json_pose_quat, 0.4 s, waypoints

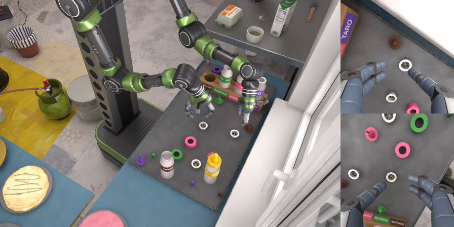R 538 -100 147, 0 1 -100, -88 -48 -1, 41, tips 0 -30 145, 12 29 147, -12 29 146. L 692 29 102, 0 0 -100, 54 -84 0, 42, tips 0 30 145, 12 -29 147, -12 -29 147. Base. Camera 885 -777 1137, -36 49 -79, 81 59 -1
{"right": {"position": [0.538, -0.100, 0.147], "rotation": [0.004, -0.859, 0.512, 0.000], "gripper": 0.041, "thumb": [0.000, -0.030, 0.145], "index": [0.012, 0.029, 0.147], "middle": [-0.012, 0.029, 0.146]}, "left": {"position": [0.692, 0.029, 0.102], "rotation": [0.001, -0.960, -0.279, 0.001], "gripper": 0.042, "thumb": [0.000, 0.030, 0.145], "index": [0.012, -0.029, 0.147], "middle": [-0.012, -0.029, 0.147]}, "base": [0.000, 0.000, 0.000]}

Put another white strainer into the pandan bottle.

{"right": {"position": [0.472, -0.258, 0.112], "rotation": [0.001, -0.810, 0.587, 0.002], "gripper": 0.042, "index": [0.012, 0.029, 0.146], "middle": [-0.012, 0.029, 0.147]}, "left": {"position": [0.690, -0.008, 0.073], "rotation": [-0.003, -0.966, -0.259, -0.001]}}
